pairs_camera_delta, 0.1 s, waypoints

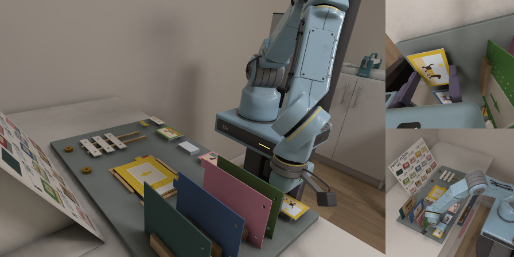R 183 162 565, -6 91 42, -75 23 -61, 59. Base. Camera 410, 6 -91 -41

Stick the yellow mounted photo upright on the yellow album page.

position x=-1 y=-19 z=-6 rotation rx=-0.1 ry=-0.6 rz=-0.3 grip=-5 | base forward=+0 left=+0 turn_left=+0.0
